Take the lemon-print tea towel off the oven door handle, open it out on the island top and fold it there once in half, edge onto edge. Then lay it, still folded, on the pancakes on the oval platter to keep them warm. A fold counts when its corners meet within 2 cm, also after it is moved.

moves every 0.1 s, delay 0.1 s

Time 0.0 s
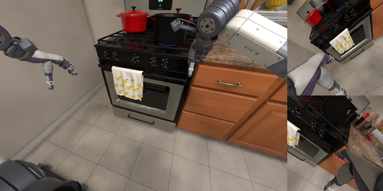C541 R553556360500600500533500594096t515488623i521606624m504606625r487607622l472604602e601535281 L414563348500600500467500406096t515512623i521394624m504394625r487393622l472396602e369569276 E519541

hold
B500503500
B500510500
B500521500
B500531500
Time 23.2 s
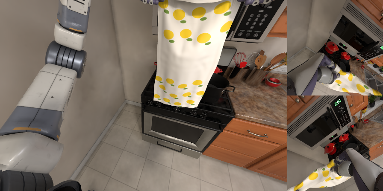C541 R564492345432545558573532561000t516542625i523554627m505550626r488547622l473549610e610534274 L517492362589545502519468407000t515463625i522449626m502454625r488453622l472451610e440536332 E519541

hold
hold
hold
hold
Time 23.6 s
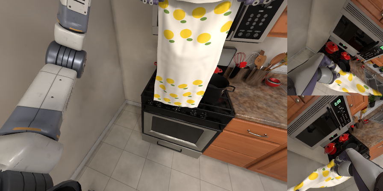C541 R564492345432545558573532561000t516542625i523554627m505550626r488547622l473549610e610534274 L517492362589545502519468407000t515463625i522449626m502454625r488453622l472451610e440536332 E519541

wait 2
E499500
E489498
E468495
E440490
E410485
E383480
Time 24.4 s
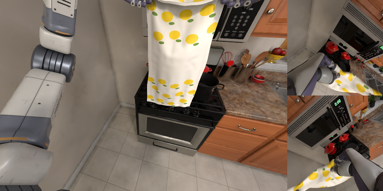C540 R555492349428545553568532566000t516542625i523554627m505550626r488547622l473549610e606535281 L507492362589545509525468409000t515463625i522449626m502454625r488453622l472451610e433536328 E515540

E361476
E343473
E333471
E329471
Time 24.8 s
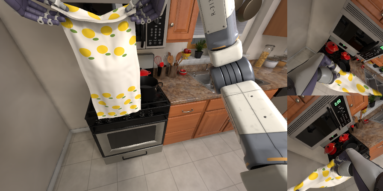C536 R490494359411545512529532590000t516542625i523554627m505550626r488547622l473549610e567537324 L441494349574545550566468432000t515463625i522449626m502454625r488453622l472451610e392538282 E487535

E333471
E344473
E361476
E385480
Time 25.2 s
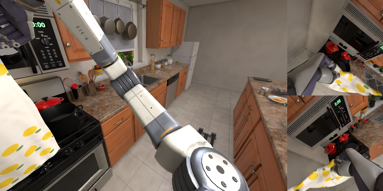C528 R404497318425545451462532587000t516542625i523554627m505550626r488547622l473549610e485540343 L375497278523545586594468492000t515463625i522449626m502454625r488453622l472451610e381541196 E445528

E413485
E446491
hold
hold
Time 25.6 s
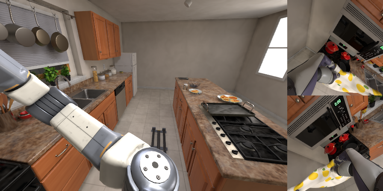C523 R370500259459545421425532557000t516542625i523554627m505550626r488547622l473549610e429542320 L364500210478545587586468539000t515463625i522449626m502454625r488453622l472451610e410544142 E416523

hold
hold
hold
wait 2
E508502
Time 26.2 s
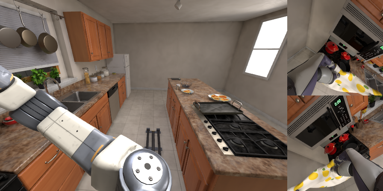C523 R369500254462545419422532554000t516542625i523554627m505550626r488547622l473549610e425542317 L365500205475545586585468542000t515463625i522449626m502454625r488453622l472451610e413544138 E414523

E528508
E556517
E587527
E616535
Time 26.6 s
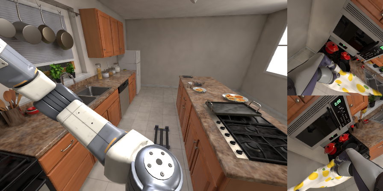C525 R374499272451545425431532565000t516542625i523554627m505550626r488547622l473549610e439541327 L363499224486545588590468530000t515463625i522449626m502454625r488453622l472451610e402543151 E422525

E639542
E656547
E665550
E665550
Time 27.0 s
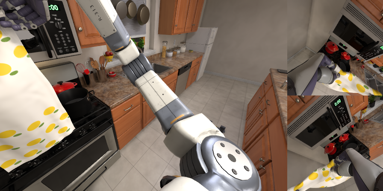C534 R413495327421545458470532590000t516542625i523554627m505550626r488547622l473549610e496537344 L380495290530545584593468483000t515463625i522449626m502454625r488453622l472451610e379539208 E451534

R500500500 E656548
E641543
E619536
E590527
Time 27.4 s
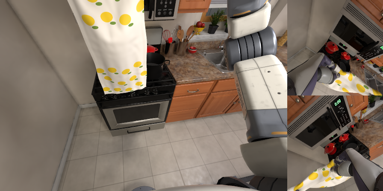C546 R497490362412545517533532589000t516542625i523554627m505550626r488547622l473549610e572532322 L448490354577545546562468428000t515463625i522449626m502454625r488453622l472451610e396534290 E490546

E556517
hold
hold
hold
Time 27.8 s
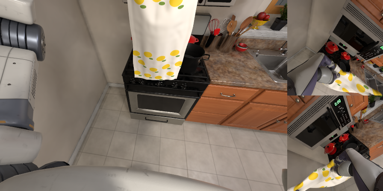C552 R539488357422545544559532574000t516542625i523554627m505550626r488547622l473549610e598530297 L490488365587545520536468413000t515463625i522449626m502454625r488453622l472451610e420532321 E508551

hold
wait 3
R500497500 L500497500
R500490500e500490499 L500490500e500491500
R500482500e500482499 L500482500e500483500
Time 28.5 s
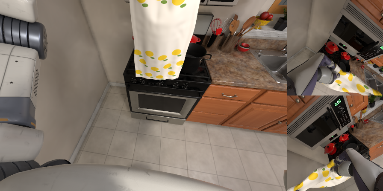C552 R540487357422545544560532573000t516542625i523554627m505550626r488547622l473549610e599530296 L491487365587545519536468412000t515463625i522449626m502454625r488453622l472451610e421531321 E509552

R500475499e499476500 L500476499e501477500
R500475499e499475500 L500475499e501476500
R500475499e500476500 L500475499e501476500
R501478500e500477500 L500477500e500478500
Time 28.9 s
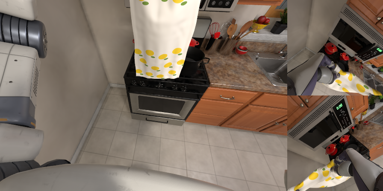C552 R540486357422545544560532573000t516542625i523554627m505550626r488547622l473549610e598530296 L491486365587545519536468412000t515463625i522449626m502454625r488453622l472451610e422531321 E509552

R500478501e500478500 L500478501e499478500
R500481501e501480500 L500481500e498481500
R500487500e502485500 L500486500e497486501
R500494499
